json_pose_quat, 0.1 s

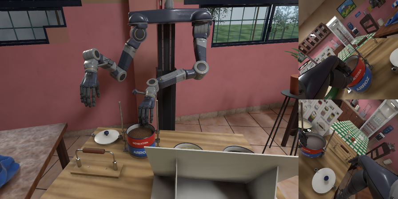R 451 -447 230, 0 1 -100, 100 -1 0, 96, tips 15 -12 123, 21 106 124, 4 106 125, -13 107 122, -28 104 102. L 510 -212 110, 42 -10 -90, -85 30 -43, 2, tips 16 -38 124, 21 -55 126, 4 -55 125, -13 -61 121, -28 -51 109. Base. Camera 1220 -198 529, -92 3 -38, 5 100 -4
{"right": {"position": [0.451, -0.447, 0.230], "rotation": [0.003, -0.711, -0.703, -0.001], "gripper": 0.096, "thumb": [0.015, -0.012, 0.123], "index": [0.021, 0.106, 0.124], "middle": [0.004, 0.106, 0.125], "ring": [-0.013, 0.107, 0.122], "little": [-0.028, 0.104, 0.102]}, "left": {"position": [0.510, -0.212, 0.110], "rotation": [0.146, -0.569, 0.792, -0.167], "gripper": 0.002, "thumb": [0.016, -0.038, 0.124], "index": [0.021, -0.055, 0.126], "middle": [0.004, -0.055, 0.125], "ring": [-0.013, -0.061, 0.121], "little": [-0.028, -0.051, 0.109]}, "base": [0.000, 0.000, 0.000]}

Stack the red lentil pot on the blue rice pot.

{"right": {"position": [0.451, -0.447, 0.231], "rotation": [0.002, -0.711, -0.703, -0.001]}, "left": {"position": [0.506, -0.198, 0.135], "rotation": [0.144, -0.560, 0.798, -0.168], "gripper": 0.016, "thumb": [0.016, -0.030, 0.124], "index": [0.021, -0.065, 0.125], "middle": [0.004, -0.063, 0.125], "ring": [-0.013, -0.069, 0.121], "little": [-0.028, -0.063, 0.109]}}
